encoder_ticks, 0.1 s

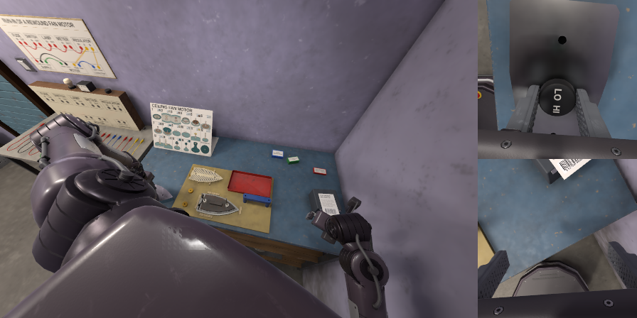R joints -6 11 -23 119 -14 -91 40, 433 -101 237, 34 0 -94, 0 -100 0, 110. L joints 36 82 -113 61 -13 22 22, 165 672 48, 0 0 -100, 92 40 0, 39. Torso joints 933. Head 36 51. Camera 115 49 838, 51 37 -78, 59 -81 0
1985,2178,1783,3403,1884,1013,2507,110,2453,2978,760,2740,1897,2295,2298,39,933,2458,2629

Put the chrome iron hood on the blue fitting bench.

1986,2178,1782,3402,1884,1012,2507,110,2453,2976,760,2740,1896,2294,2299,60,933,2457,2629
